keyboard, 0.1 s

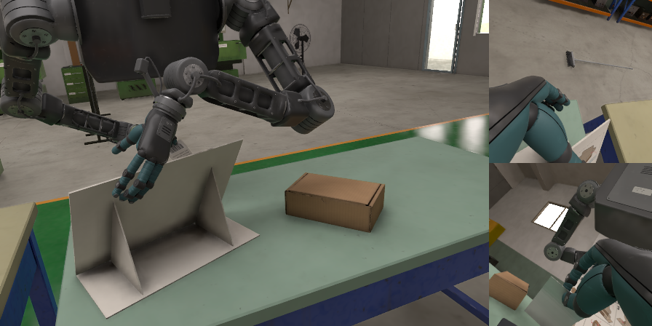R -264 339 1143, 69 56 -46, 48 -83 -29, 0, tips 15 43 122, 21 54 124, 2 50 120, -13 72 121. L -257 233 638, -79 61 6, -26 -43 86, 96, tips 15 12 123, 21 -106 124, 4 -106 126, -12 -107 122. Base. Camera 521, -2 35 94, 100 7 0

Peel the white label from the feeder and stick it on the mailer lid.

-
